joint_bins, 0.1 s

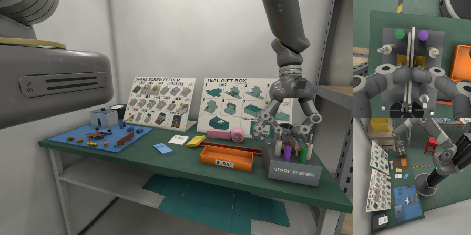R joints 47 59 16 76 -52 71 -132, 513 -422 925, -27 -10 -96, -11 99 -7, 0, tips 0 -12 159, 30 94 176, 0 8 161, -30 94 176. Torso joints 871. Base. Camera -99 -325 1130, 87 40 -27, 42 -91 -1

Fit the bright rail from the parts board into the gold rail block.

128 130 128 124 129 132 125 0 128 128 128 128 128 128 128 128 128 128 128 128 128 128 128 128
